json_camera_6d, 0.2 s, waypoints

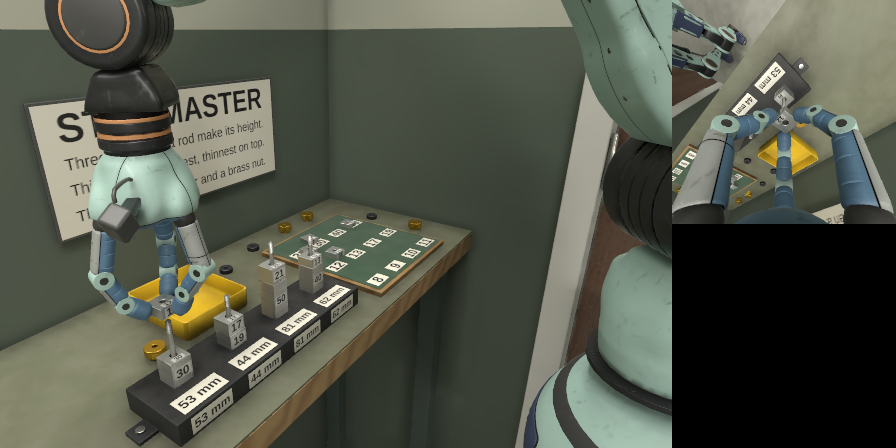R -169 72 456, 1 92 38, -94 -12 32, 23, tips 0 -18 146, 18 10 146, -18 11 146. Base. Camera 354, -1 -92 -38
{"arm": {"position": [-0.169, 0.072, 0.456], "rotation": [-0.346, 0.361, -0.866, -0.938, -0.123, 0.324], "gripper": 0.023, "thumb": [0.000, -0.018, 0.146], "index": [0.018, 0.010, 0.146], "middle": [-0.018, 0.011, 0.146]}, "base": [0.000, 0.000, 0.000]}

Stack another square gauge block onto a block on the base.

{"arm": {"position": [-0.168, 0.074, 0.456], "rotation": [-0.363, 0.358, -0.860, -0.932, -0.129, 0.339], "gripper": 0.009, "thumb": [0.000, -0.010, 0.143], "index": [0.005, 0.005, 0.140], "middle": [-0.006, 0.005, 0.141]}, "base": [0.000, 0.000, 0.000]}
